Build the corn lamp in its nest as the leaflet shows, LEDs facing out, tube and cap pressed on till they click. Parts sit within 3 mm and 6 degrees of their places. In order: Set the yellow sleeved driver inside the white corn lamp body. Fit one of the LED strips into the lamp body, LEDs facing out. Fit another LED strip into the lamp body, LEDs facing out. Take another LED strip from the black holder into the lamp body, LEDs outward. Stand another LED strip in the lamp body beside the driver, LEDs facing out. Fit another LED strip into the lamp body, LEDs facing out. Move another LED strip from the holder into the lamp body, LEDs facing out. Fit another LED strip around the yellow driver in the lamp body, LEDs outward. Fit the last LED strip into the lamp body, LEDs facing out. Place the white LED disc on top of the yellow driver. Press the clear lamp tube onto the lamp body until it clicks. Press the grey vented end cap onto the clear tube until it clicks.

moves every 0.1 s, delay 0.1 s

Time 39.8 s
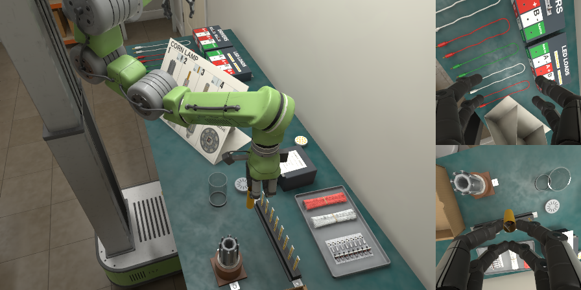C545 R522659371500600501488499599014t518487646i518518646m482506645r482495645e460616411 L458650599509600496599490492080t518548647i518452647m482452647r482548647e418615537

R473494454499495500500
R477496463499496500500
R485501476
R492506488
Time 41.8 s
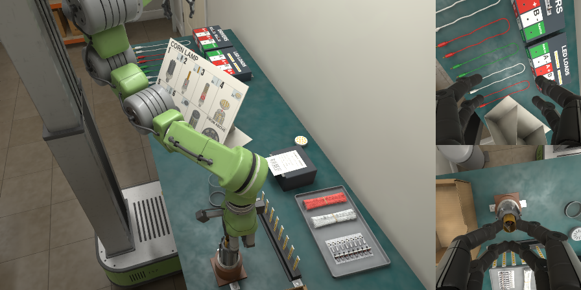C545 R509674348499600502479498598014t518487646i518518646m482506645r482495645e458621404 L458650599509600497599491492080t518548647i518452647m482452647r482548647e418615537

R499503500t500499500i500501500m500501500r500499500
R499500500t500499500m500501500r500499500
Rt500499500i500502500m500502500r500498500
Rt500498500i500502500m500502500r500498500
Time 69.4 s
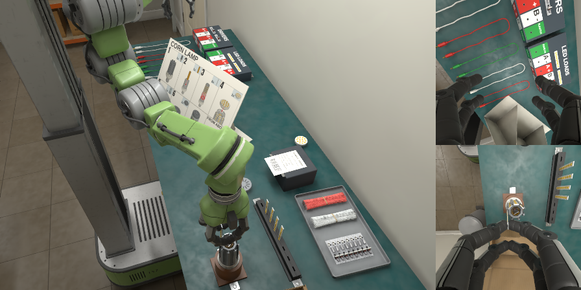C545 R502657343500600500595500531000t518494646i518506646m482505646r482495646e457615401 L458650599509600497599491492080t518548647i518452647m482452647r482548647e418616538

R498521500
R498528499
R498532500t500512494i500483491m500482490r500518490
R499527500t500504498i500494497m500494497r500506497
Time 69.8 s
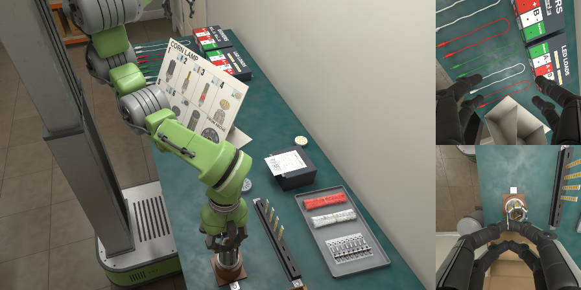C545 R501667343500600501595500531000t518494646i518506646m482505646r482495646e456621402 L458650599509600497599491492080t518548647i518452647m482452647r482548647e418616538

R499519500t500499500i500501500m500501500r500499500
R499510500t500499500i500501500m500501500r500499500
Rt500498500i500501500m500501500r500499500
Rt500498500i500502500m500502500r500498500
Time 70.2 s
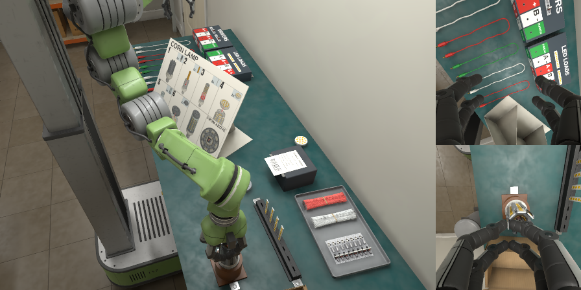C545 R501675343500600501595500531000t518492646i518508646m482507647r482493647e456625403 L458650598509600497599491492080t518548647i518452647m482452647r482548647e418616538

Rt500494500i500505500m500507500r500493500
Ri500506500
hold
Rm500503500r500497500
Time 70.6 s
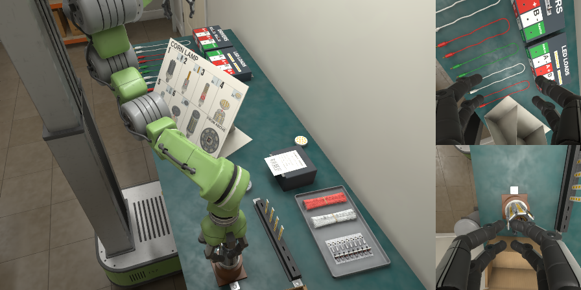C545 R501675343500600500595500531009t518487646i518512646m482512647r482488647e456625403 L458650599509600497599491492080t518548647i518452647m482452647r482548647e418616538

hold
Rt500500501
R499498500
R499492500
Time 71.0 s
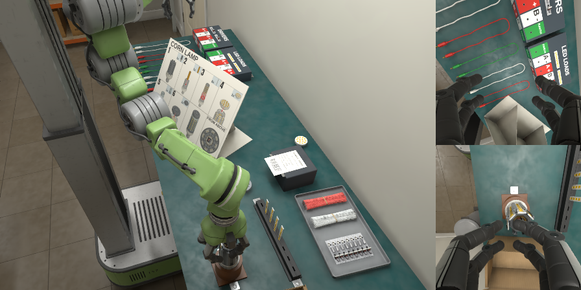C545 R501675343500600500595500531013t518485646i518515646m482515647r482485647e456625403 L458650599509600497599491492080t518548647i518452647m482452647r482548647e418616538

R501485501
R511477506
R523475511e511486499
R537489518e516492499
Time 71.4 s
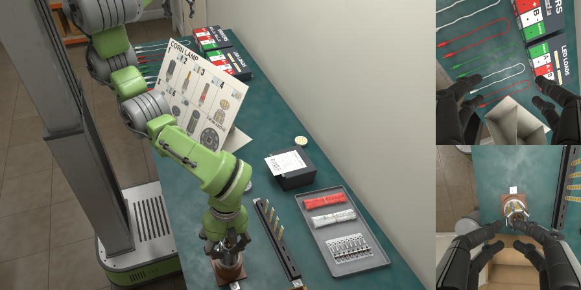C545 R503670344500600500595500531013t518485647i518515646m482515647r482485647e456623403 L458650599509600497599491492080t518548647i518452647m482452647r482548647e418616538

R547507522e521500500
R552517525500500500500
R553518525
R550520524
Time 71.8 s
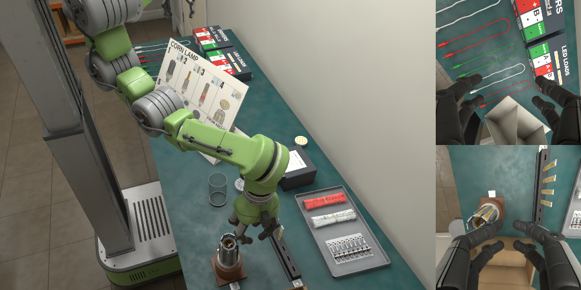C545 R521670352499600500595501531013t518485647i518515646m482515647r482485647e465621402 L458650599509600497599491492080t518548647i518452647m482452647r482548647e418616538

R546523523
R533526517
R520529510
R508524505
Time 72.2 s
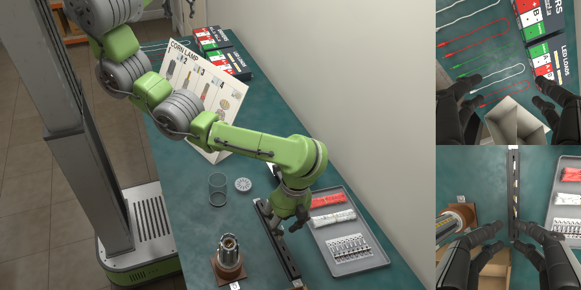C545 R540680361499600500595501531013t518485647i518515646m482515647r482485647e476624402 L458650599509600497599491492080t518548647i518452647m482452647r482548647e418616538

R502516501
R499507500
hold
R499500500
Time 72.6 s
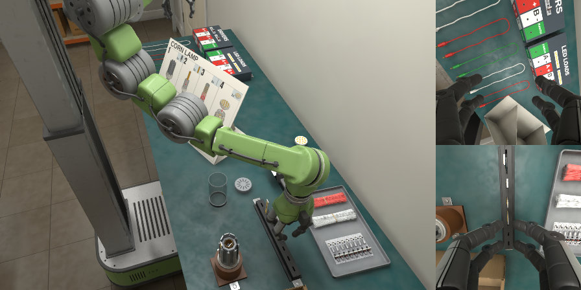C545 R543687362499600500595501531013t518485647i518515646m482515647r482485647e477626402 L458650598509600497599491492080t518548647i518452647m482452647r482548647e418616538

hold
R499500500
R499505500
R499510500t500504500i500498501m500497500r500503500
R499511500t500506500i500496501m500495500r500505500
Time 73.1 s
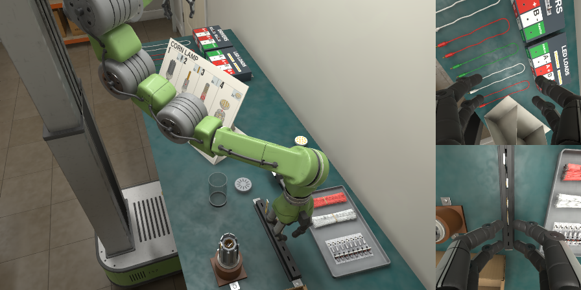C545 R543688362500600500595500531013t518485647i518515646m482515647r482485647e477626402 L458650599509600497599491492080t518548647i518452647m482452647r482548647e418616538

R499509500t500506500i500496500m500495500r500505500
R499505500t500506500i500494500m500495500r500505500
Rt500505500i500494500m500495500r500505500
Ri500495500m500495500r500505500
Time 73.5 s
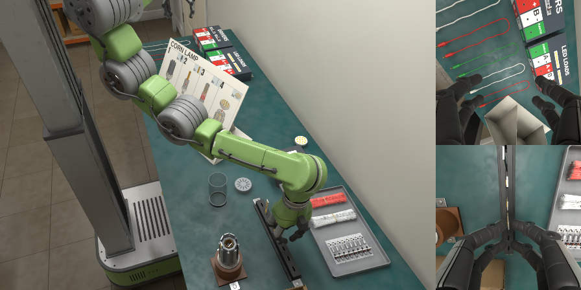C545 R543693362500600500595500531002t518492647i518511647m482510647r482490647e477628402 L458650599509600497599491492080t518548647i518452647m482452647r482548647e418616538

Rt500504498i500495498m500496498r500504498
Rt500510494i500486492m500488493r500512493
Rt500516491i500478487m500480488r500520488
R499492500t500517490i500476486m500478487r500522487
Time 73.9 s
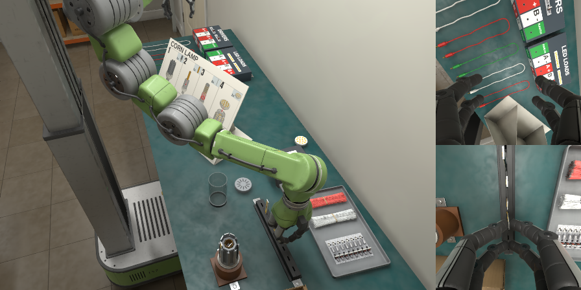C545 R543692362500600500595500531000t518494647i518508647m482506646r482494646e477628402 L458650599509600497599491492080t518548647i518452647m482452647r482548647e418616538

R499483500m500479488r500521488
R499471500t500516491
R496462499500498500500t500516492
R490452495500494500500
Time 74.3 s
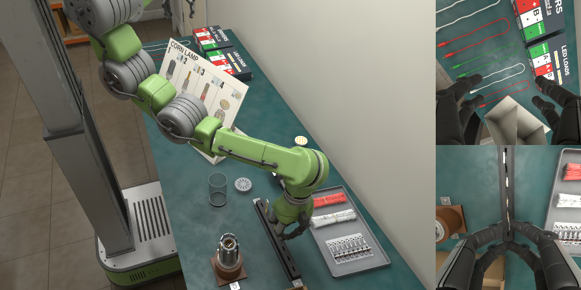C545 R543686362500600500595500531000t518495646i518508646m482505645r482495645e477626402 L458650598509600497599491492080t518548647i518452647m482452647r482548647e418616538

R482448490500489500500
R471450484500483500500
R463457479500477501500
R457464476500474501500
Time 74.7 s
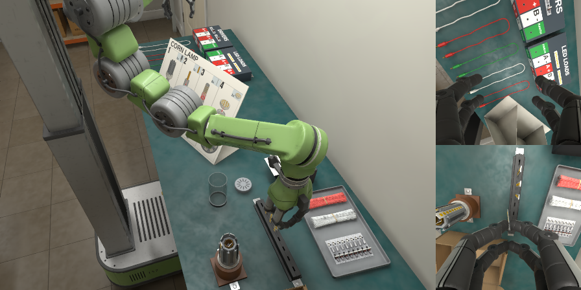C545 R536666358501600499589499545000t518495646i518508646m482505645r482495645e473619401 L458650599509600497599491492080t518548647i518452647m482452647r482548647e418616538

R455467475500473501500
R454469475501472501500
R456473476501473501500
R463489480500478501500
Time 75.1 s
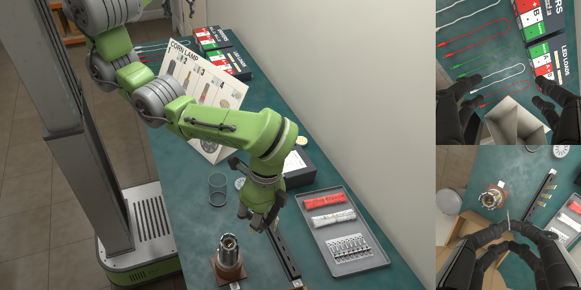C545 R519652348501600500566499575000t518495646i518508646m482505645r482495645e465611400 L458650599509600497599491492080t518548647i518452647m482452647r482548647e418616538

R471506486500483501500
R483514493500490501500
R493513497
R499508499
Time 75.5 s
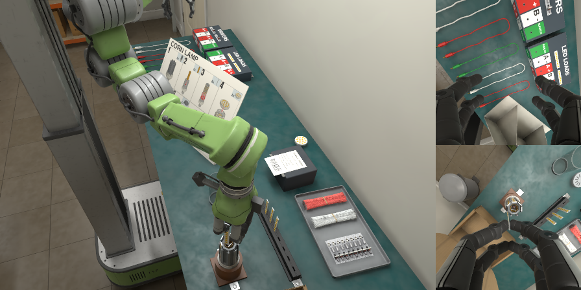C545 R507652342501600500545499589000t518495646i518508646m482505645r482495645e459609400 L458650599509600497599491492080t518548647i518452647m482452647r482548647e418616538

hold
hold
hold
R498504501
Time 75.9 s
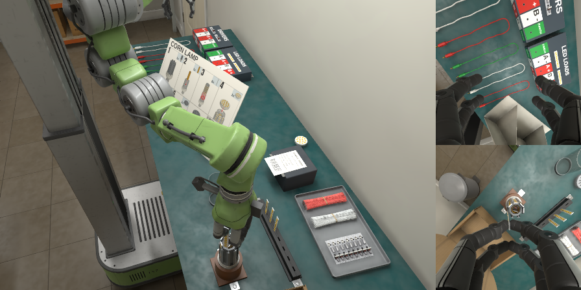C545 R507654342500600500545500589000t518495646i518508646m482505645r482495645e459610400 L458650599509600497599491492080t518548647i518452647m482452647r482548647e418616538

R498510501
R498513501
R499513500
R499516499500501500500
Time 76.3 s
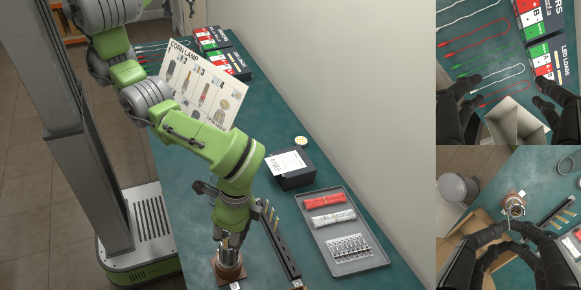C545 R506658342500600500545500589000t518495646i518508646m482505645r482495645e459612400 L458650599509600497599491492080t518548647i518452647m482452647r482548647e418616538

R498521499
R498528499
R498532499t500512494i500482491m500484492r500516492
R499527500t500504498i500493497m500494497r500506497
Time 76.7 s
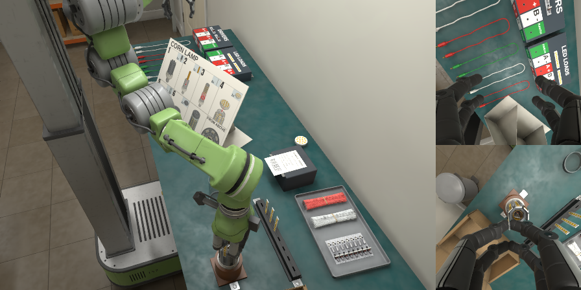C545 R506668342500600500546500589000t518495646i518508646m482505645r482495645e459617400 L458650599509600497599491492080t518548647i518452647m482452647r482548647e418616538

R499519500t500499500i500501500m500501500r500499500
R499509500t500499500i500501500m500501500r500499500
Rt500499500i500502500m500502500r500498500
Rt500498500i500502500m500502500r500498500
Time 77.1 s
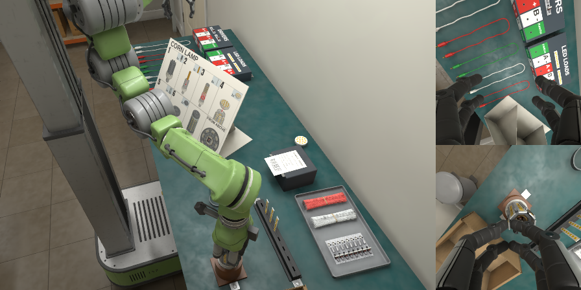C545 R506675341500600500546500589001t518493647i518510647m482507646r482493646e458621401 L458650598509600497599491492080t518548647i518452647m482452647r482548647e418616538

Rt500493500i500505500m500505500r500495500
Rt500493500i500505500m500505501r500494501
Ri500503500m500505501
Rr500497501
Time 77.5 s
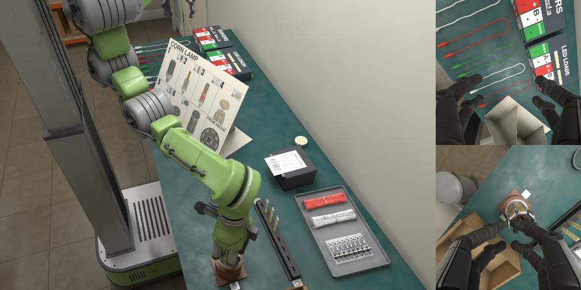C545 R506675341500600500546500589012t518487647i518514647m482512646r482488646e458621401 L458650599509600497599491492080t518548647i518452647m482452647r482548647e418616538

R499498500t500499500
R499492500m500502500r500498500
R500484502500501500500r500499500
R509477508500506500500
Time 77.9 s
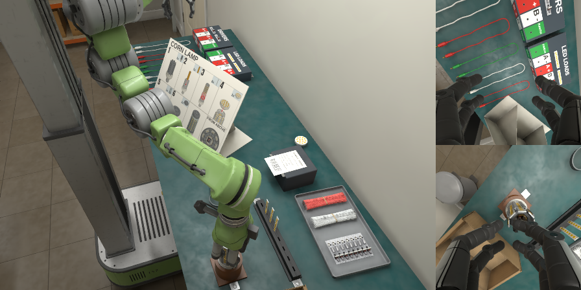C545 R506673341500600500546500589013t518485647i518515647m482514646r482486646e458621401 L458650599509600497599491492080t518548647i518452647m482452647r482548647e418616538

R520476517500513500500
R531490525500520500500
R538507531500525500500
R542517535500528500500
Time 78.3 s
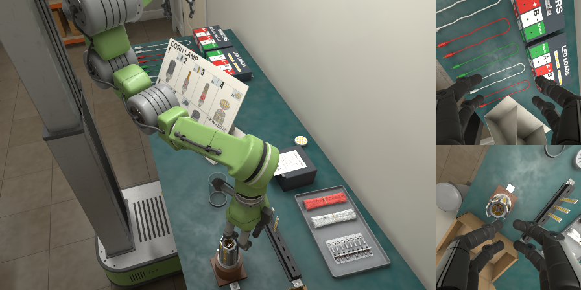C545 R516667349500600500564500577013t518485647i518515647m482515646r482485646e461619402 L458650599509600497599490492080t518548647i518452647m482452647r482548647e418616538

R543518535500528500500e518509507
R541520534500527499500
R537522533501526499500
R527526525501519499500
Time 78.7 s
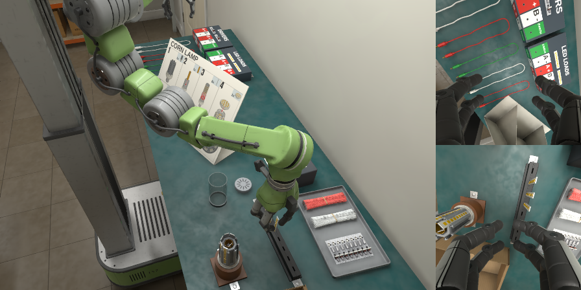C545 R534676364499600499589501546013t518485647i518515647m482515646r482485646e469623405 L458650599509600497599491492080t518548647i518452647m482452647r482548647e418616538

R516529515500512499500
R506525507500506499500
R501517502
R499508500
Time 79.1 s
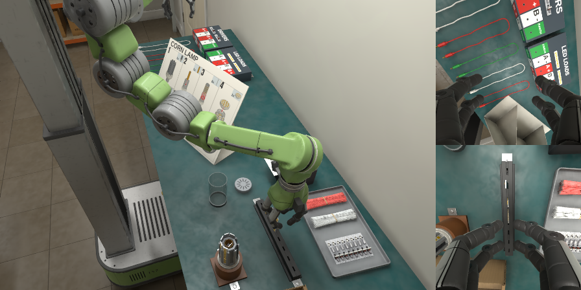C545 R540686370499600500595501531013t518485647i518515647m482515646r482485646e473628406 L458650599509600497599491492080t518548647i518452647m482452647r482548647e418616538

hold
hold
hold
R499505499
R499510499500500499500t500503500i500497500m500498500r500502500
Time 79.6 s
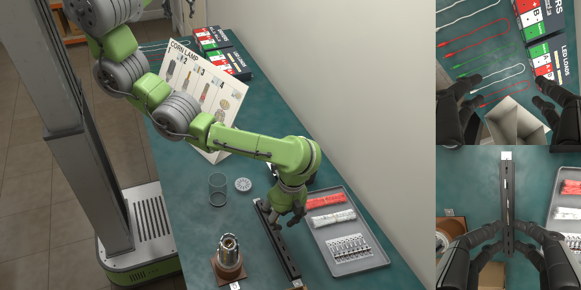C545 R540688370500600500595500531013t518485647i518515647m482515646r482485646e473629407 L458650599509600497599491492080t518548647i518452647m482452647r482548647e418616538

R499511499t500505500i500495500m500496500r500505500
R500509499t500505500i500495500m500496500
Rt500505500i500495500m500496500r500505500
Rt500505500i500495500m500496500r500505500
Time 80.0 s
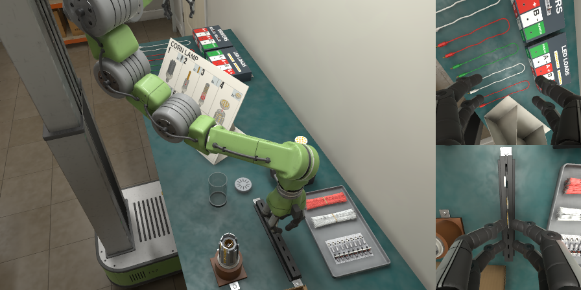C545 R540692369500600500595500531005t518490647i518511647m482512646r482489647e473630406 L458650599509600497599491492080t518548647i518452647m482452647r482548647e418616538

Rt500505500i500495500m500496500r500505500
Rt500501500i500499500m500495500r500505500
Rm500495500
R499499500t500505498i500492497m500496498r500505498
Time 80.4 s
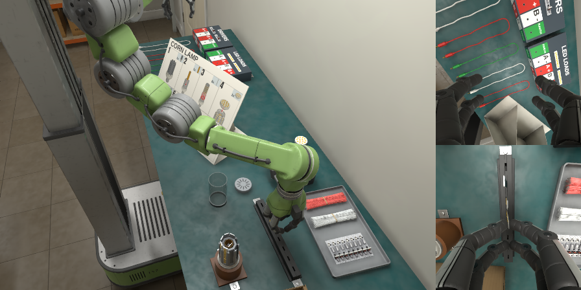C545 R541692369500600500595500531000t518493647i518509648m482508647r482494647e473630406 L458650599509600497599491492080t518548647i518452647m482452647r482548647e418616538

R499493500t500512494i500483492m500487493r500514492
R499484500t500518491i500475487m500479488r500522487
R498472499500499500500t500518490i500474485m500478487r500523486
R496463497500495500500
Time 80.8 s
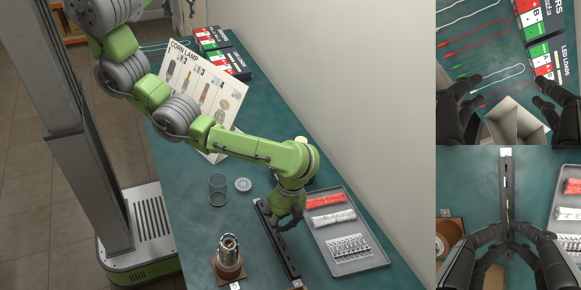C545 R541689369500600500595500531000t518494647i518507647m482506646r482496646e473629407 L458650599509600497599491492080t518548647i518452647m482452647r482548647e418616538

R488456490500482500500
R480454481500468500500t500517491
R473457475500457501500
R469461473500452501500
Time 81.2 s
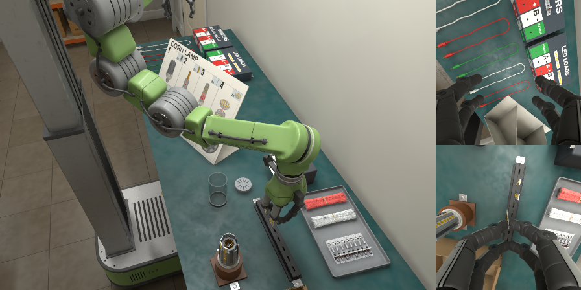C545 R536673365501600500585499553000t518495646i518507647m482506645r482496646e471623405 L458650599509600497599491492080t518548647i518452647m482452647r482548647e418616538

R466463472500450501500
R465463473500449501500
R465464474500450501500
R465469476500452501500e489476493
